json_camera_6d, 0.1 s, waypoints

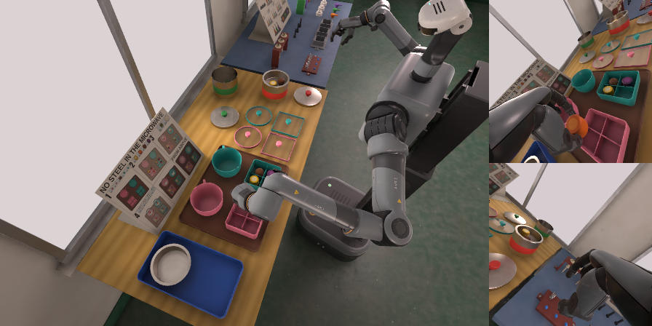R 486 -637 1372, -23 48 85, -93 -35 -6, 26, tips 17 17 123, 26 76 125, 6 43 74, -13 41 66. L 8 138 896, 0 55 83, 58 68 -45, 20, tips 17 -21 124, 26 -69 125, 6 -45 64, -14 -43 56. Base. Camera 1026, -1 -56 -83
{"right": {"position": [0.486, -0.637, 1.372], "rotation": [-0.273, 0.806, -0.526, -0.934, -0.352, -0.055], "gripper": 0.026, "thumb": [0.017, 0.017, 0.123], "index": [0.026, 0.076, 0.125], "middle": [0.006, 0.043, 0.074], "ring": [-0.013, 0.041, 0.066]}, "left": {"position": [0.008, 0.138, 0.896], "rotation": [0.817, -0.480, 0.319, 0.576, 0.683, -0.449], "gripper": 0.020, "thumb": [0.017, -0.021, 0.124], "index": [0.026, -0.069, 0.125], "middle": [0.006, -0.045, 0.064], "ring": [-0.014, -0.043, 0.056]}, "base": [0.000, 0.000, 0.000]}

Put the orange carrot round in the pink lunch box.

{"right": {"position": [0.484, -0.637, 1.373], "rotation": [-0.273, 0.806, -0.526, -0.935, -0.351, -0.053], "gripper": 0.025, "thumb": [0.017, 0.017, 0.123], "index": [0.026, 0.076, 0.125], "middle": [0.006, 0.043, 0.074], "ring": [-0.013, 0.041, 0.067]}, "left": {"position": [0.007, 0.140, 0.896], "rotation": [0.820, -0.476, 0.317, 0.572, 0.684, -0.453], "gripper": 0.005, "thumb": [0.019, -0.033, 0.122], "index": [0.025, -0.058, 0.122], "middle": [0.006, -0.044, 0.064], "ring": [-0.013, -0.042, 0.056]}, "base": [-0.011, 0.000, -0.038]}
